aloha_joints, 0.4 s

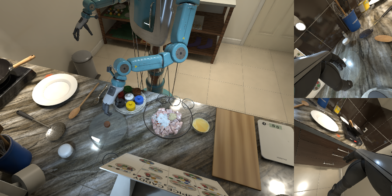R joints -13 41 7 109 35 -58 9, 382 -405 103, 0 0 -100, 100 0 0, 96, tips 15 -12 123, 21 106 124, 4 106 125. L joints 30 24 -22 79 8 -70 41, 561 319 115, 0 0 -100, -92 -39 0, 46, tips 15 -16 124, 24 -77 126, 6 -77 126. Torso joints 495. Base. Camera 724 812 796, -38 -50 -78, -79 62 -1
[0.526, 0.416, -0.390, 1.379, 0.133, -1.222, 0.718, 0.48, 0.015, -0.016, 0.124, 0.024, -0.077, 0.126, 0.006, -0.077, 0.126, -0.233, 0.708, 0.114, 1.911, 0.616, -1.005, 0.161, 1.00, 0.015, -0.012, 0.123, 0.021, 0.106, 0.124, 0.004, 0.106, 0.125, 0.495, 0.000, 0.000, 0.000]

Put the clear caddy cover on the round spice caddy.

[0.763, 0.377, -0.387, 0.957, 0.209, -1.036, 0.558, 0.48, 0.015, -0.016, 0.124, 0.024, -0.077, 0.126, 0.006, -0.077, 0.126, -0.234, 0.708, 0.115, 1.911, 0.617, -1.005, 0.161, 1.00, 0.015, -0.012, 0.123, 0.021, 0.106, 0.124, 0.004, 0.106, 0.125, 0.495, 0.000, 0.000, 0.000]
